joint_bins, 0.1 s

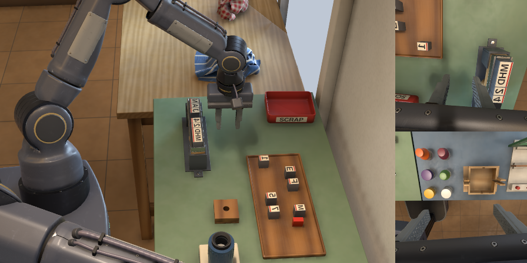R joints 29 1 2 86 -18 83 -26, 347 -460 1127, 0 0 -100, 0 -100 0, 110. L joints 20 36 16 92 -36 57 -82, 499 301 909, 0 1 -100, -99 10 0, 38. Torso joints 521. Base. Camera 270 -749 1912, 10 71 -69, 99 -14 0

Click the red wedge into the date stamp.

128 128 128 128 128 128 128 255 117 138 128 119 128 130 136 88 128 128 128 128
